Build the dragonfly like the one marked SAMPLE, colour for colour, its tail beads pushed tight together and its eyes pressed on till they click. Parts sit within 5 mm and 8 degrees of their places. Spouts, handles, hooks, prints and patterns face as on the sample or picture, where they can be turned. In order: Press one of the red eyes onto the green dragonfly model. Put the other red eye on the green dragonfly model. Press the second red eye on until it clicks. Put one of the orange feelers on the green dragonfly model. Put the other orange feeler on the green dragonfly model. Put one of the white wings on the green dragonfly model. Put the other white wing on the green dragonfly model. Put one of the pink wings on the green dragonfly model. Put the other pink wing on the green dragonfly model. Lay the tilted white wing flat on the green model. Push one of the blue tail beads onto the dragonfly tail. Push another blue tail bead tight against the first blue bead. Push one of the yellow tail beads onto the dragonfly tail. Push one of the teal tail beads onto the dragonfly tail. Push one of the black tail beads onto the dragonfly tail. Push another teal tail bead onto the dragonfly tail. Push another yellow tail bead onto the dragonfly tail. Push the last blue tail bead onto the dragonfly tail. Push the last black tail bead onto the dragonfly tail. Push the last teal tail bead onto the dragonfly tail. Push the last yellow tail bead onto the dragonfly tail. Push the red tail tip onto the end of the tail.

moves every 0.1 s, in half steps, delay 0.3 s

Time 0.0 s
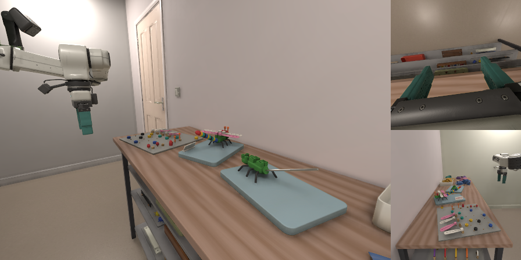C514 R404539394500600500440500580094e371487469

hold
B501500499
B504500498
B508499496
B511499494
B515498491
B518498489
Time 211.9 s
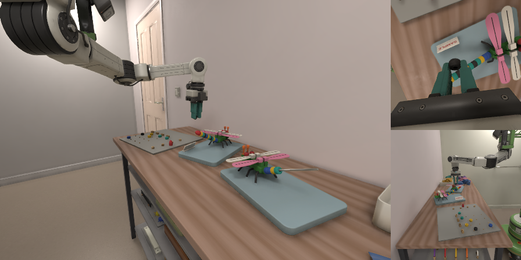C514 R514540438496600507582500557020e429487444

B492453442
B493460451
B495468461
B496477472
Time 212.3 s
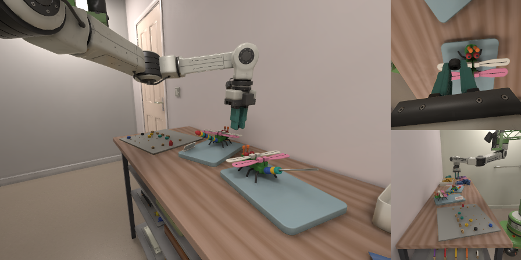C514 R541540389497600508591500542020e462487402

B498487485
hold
hold
hold
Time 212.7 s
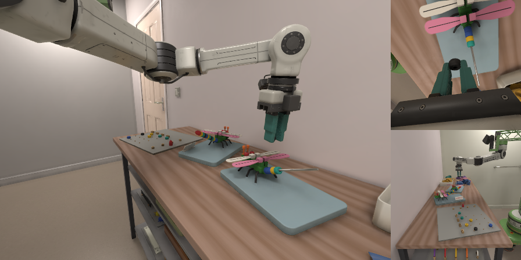C514 R551540361497600508594500534020e474487381

hold
hold
hold
R512502488508500503500
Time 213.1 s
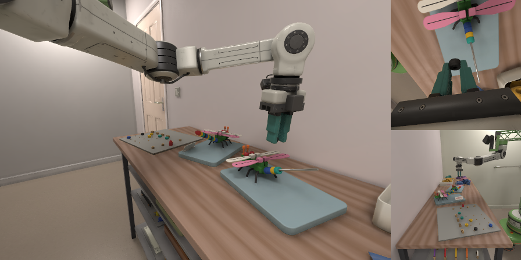C514 R551540361498600508594500534020e474487381

R529504474517498506500
R545508457526498511500
R554510452532498512500
R557510448534498513500e605470427
R553512448534498513500e604460417
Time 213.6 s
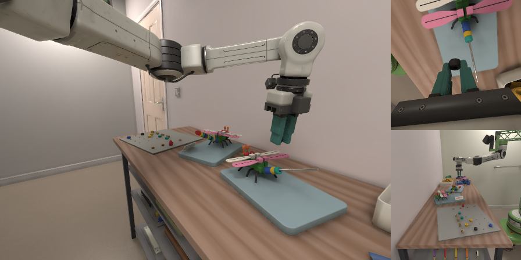C514 R557541356493598519594500535020e484484376

R550516453534498513500e594474408
R543522462532498512500e582496406
R529528474528498510500
R516528486521498507500
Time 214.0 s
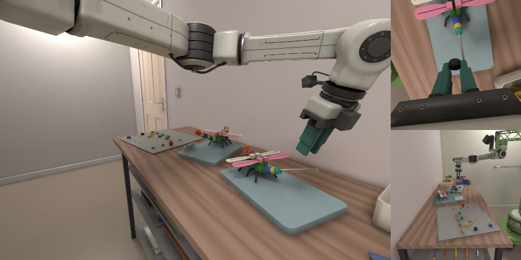C514 R567544346484590540593500536020e506478358

R505516495513498504500
R500506498504500501500
R500500500
hold
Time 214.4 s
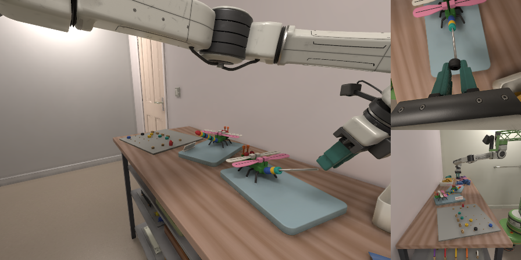C514 R573549341477580556592500538020e515481345

R500500500
R500510500
R500520500498500500500
R498520502
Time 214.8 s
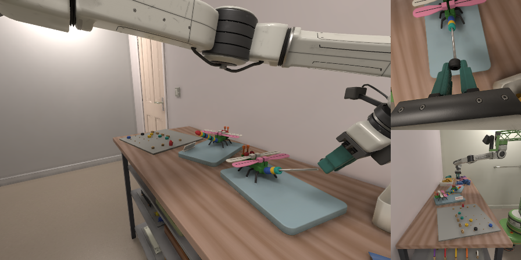C514 R573550341477580556593500538020e515481345

R497514505
R497508506
R497504506
R497504508
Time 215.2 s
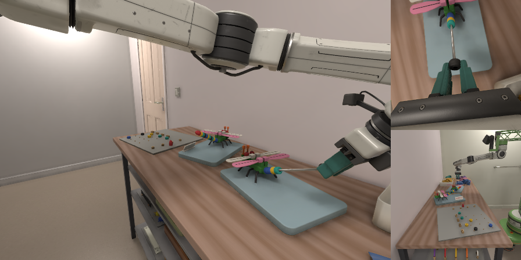C514 R572554342477580555593500538020e515483345

R495504509
R494506513
R491510519
R491510521
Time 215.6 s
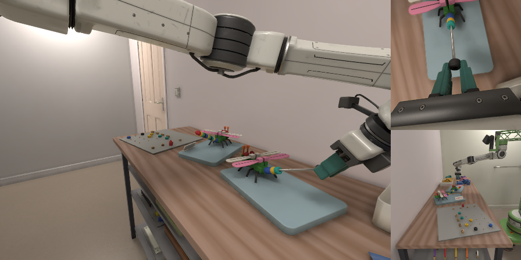C514 R572555344477580555593500538020e514484346

R491508521
hold
R499502504
R500500500
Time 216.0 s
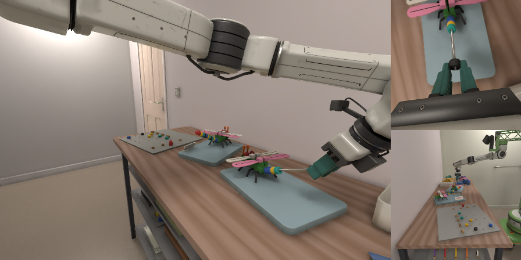C514 R570557348477580555593500538020e512485349

hold
hold
hold
R500498498
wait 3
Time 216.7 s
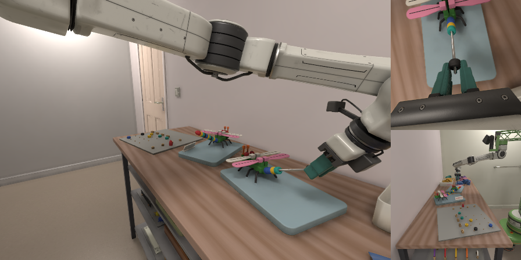C514 R570557348477580555593500538020e512485349

R500500500500500500513
hold
hold
hold
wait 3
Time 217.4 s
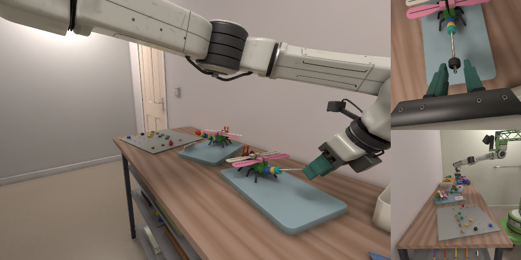C514 R570557348477580555593500538033e512485349

hold
R498480500
R498462500498500498500
R497458505489504495500
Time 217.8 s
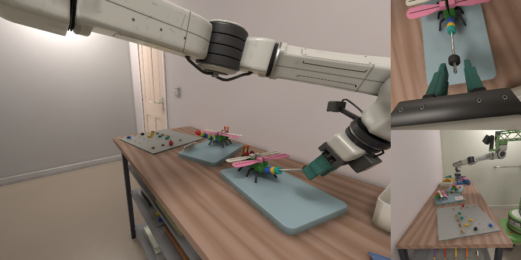C514 R570557348477580555593500538033e512485349

R495466505481508493500e470478545
R493476505472508490500e461484552
R494480503468508488500e455492553
R492480503466510489500
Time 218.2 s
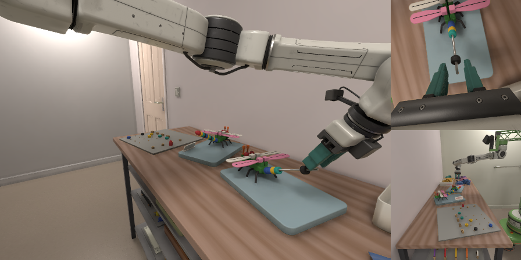C514 R569550349481585550594500535033e508480356

R492478501466510491500
R492478503468510490500
R492480503468510490500
R492482503473508492500
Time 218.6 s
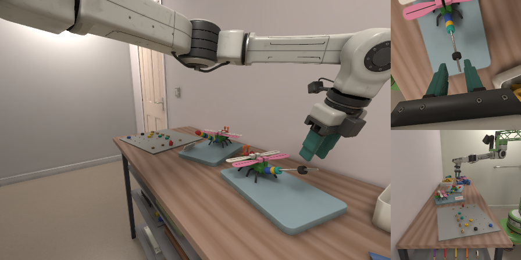C514 R568544349492596526596501527033e498480367

R494484501479506495500
R496490501488504498500
hold
hold
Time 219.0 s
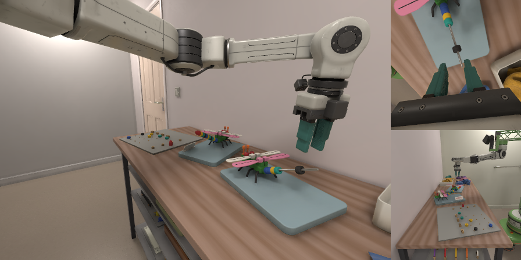C514 R566541350498600510598500522033e490482373

hold
hold
hold
B501505505
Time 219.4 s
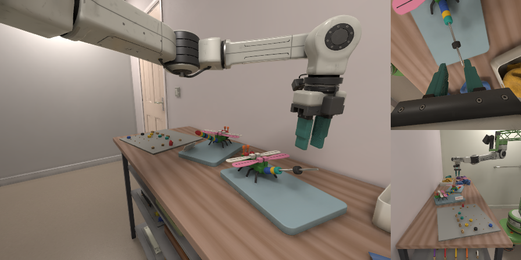C514 R566541350498600507598500521033e489483373

B502514517
B503524531
B503533542
B504542552
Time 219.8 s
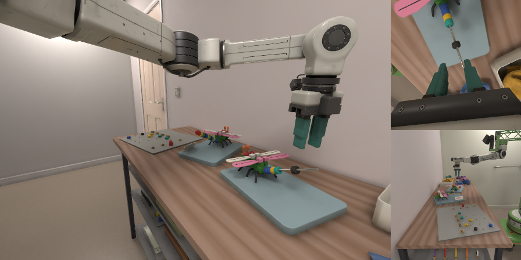C514 R564541358498600508597500524033e487483379

B504549561
B504553568
B504556571
B504558573
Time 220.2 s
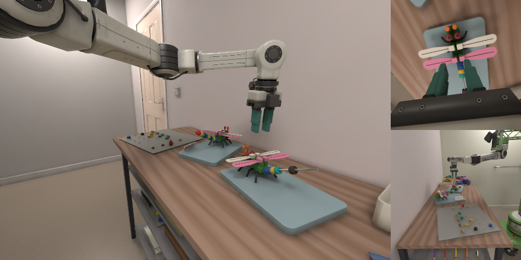C514 R540541415497600507591500541033e465483416

B504557572
B504553568
B504548561
B504542553
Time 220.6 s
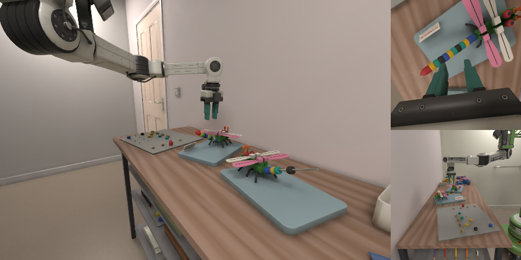C514 R498541477495600506580500560033e424483461

B504534543
B503524531
B501514518
hold
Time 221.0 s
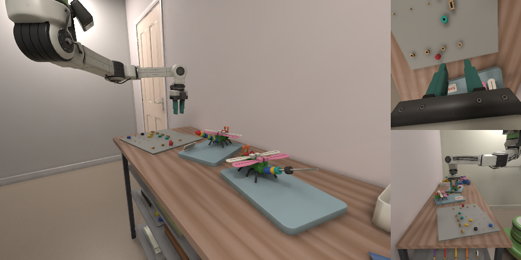C514 R465541511495600505570500571033e388483488

hold
hold
hold
hold
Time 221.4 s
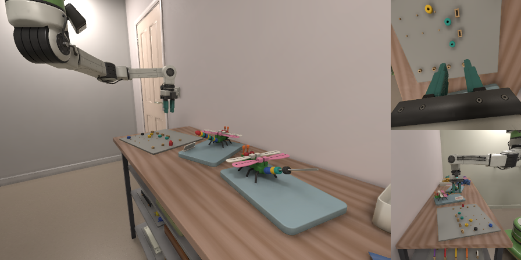C514 R457541517495600505568500573033e381483493

hold
R490514501493504493500
R482532502486506484500
R478548503481508478500
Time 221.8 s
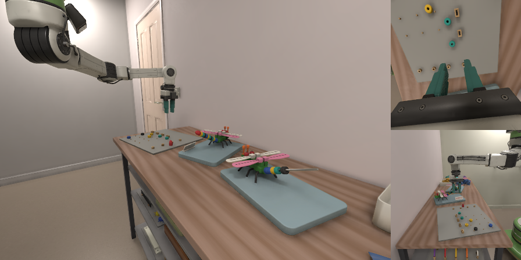C514 R457541517495600505569500573033e381483493

R482556501477510477500
R488562498474510475500
R492564497474510475500
R497564496475512477500
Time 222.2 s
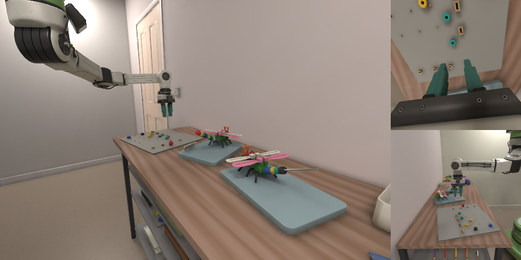C514 R453552518510599489573500568033e373493490

R499564496475510477500
R501556496477508481500e514538484
R502542498484506486500
R502522498491504493500
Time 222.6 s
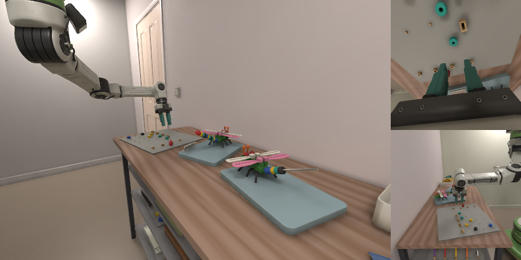C514 R453564517523593471578500563033e372506486

hold
hold
hold
hold
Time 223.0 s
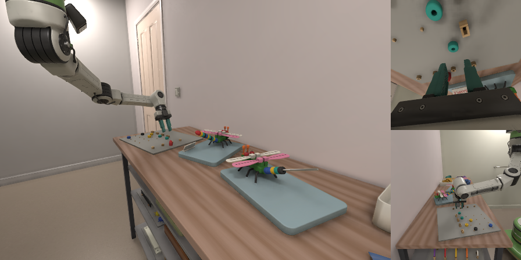C514 R453570517528588462580500560033e375509484

R498498502
hold
hold
R498500500
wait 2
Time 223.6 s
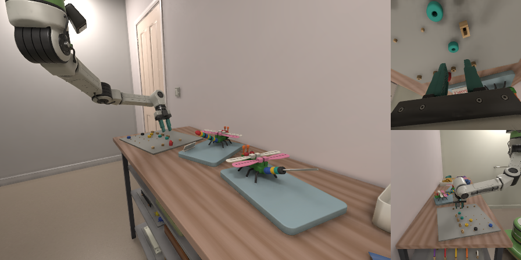C514 R453570517528588462580500560033e375509484

R500514500
R500530498
R500540498
R500538500
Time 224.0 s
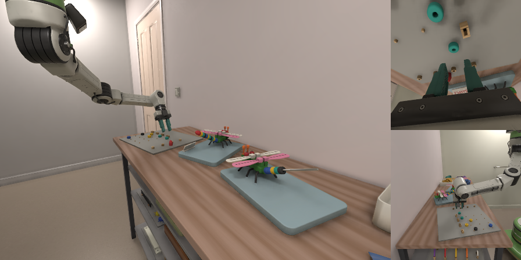C514 R452571517528588462580500560033e375510484

R500532500
R502524498
R500514500
R500506500
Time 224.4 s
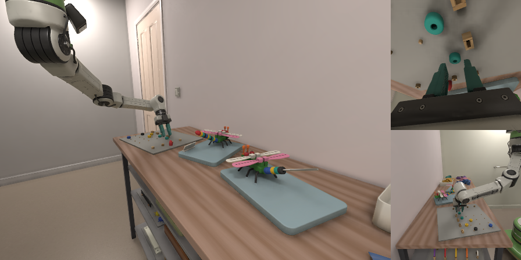C514 R452580517528588462580501560033e377513483

R500502500
hold
R500500500502502500492
hold
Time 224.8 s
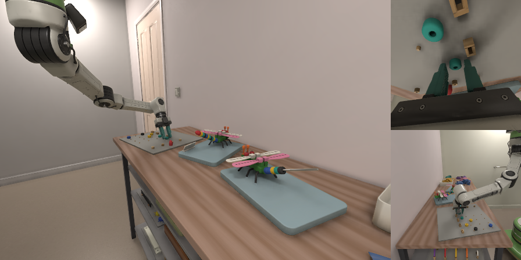C514 R453581517528588462580500560033e378514482

R498498500500500500500
hold
R500498500500500500492
hold
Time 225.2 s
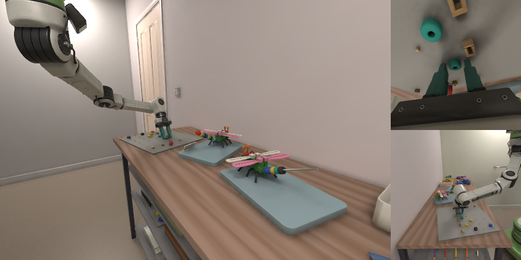C514 R453581517528589463580500560026e378514482

R500500500500500500492
hold
R500500500500500500492
hold
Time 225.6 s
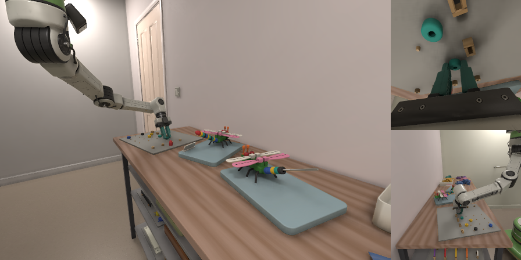C514 R452581517528588463580500560022e378514482

hold
R500482498
R500460498
R502434500e480472513
R506418499e480464515
R509410495e486464516
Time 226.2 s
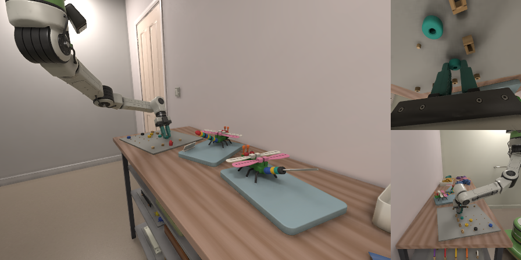C514 R452577517528589463580500560021e376513483

R511412494500498500500e490464516
R512428496509496507500
R512446498518494514500
R512458498523492519500
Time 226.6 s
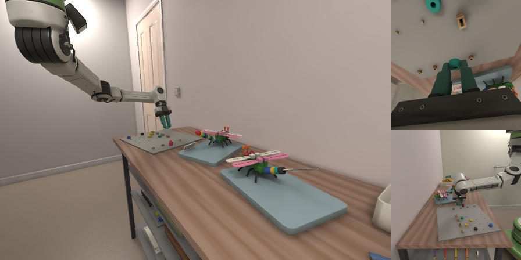C514 R454559516528589463580500560021e373505486

R510462501525490521500
R510464501525490523500
R512466500523490523500
R512468498523490523500
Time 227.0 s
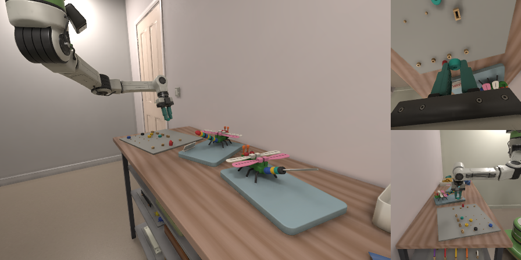C514 R457548516516597482575499566021e373496489

R512470498523490523500
R510476499521492521500e536452509
R510482497514494516500
R506488499507496509500
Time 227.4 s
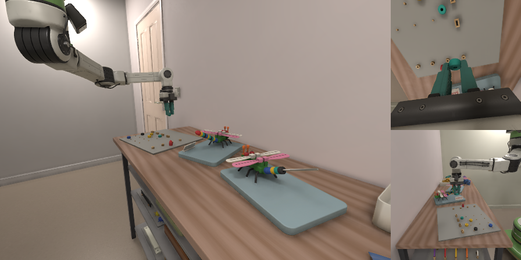C514 R459542516502600498571500571021e379487492

R502496500
hold
hold
hold
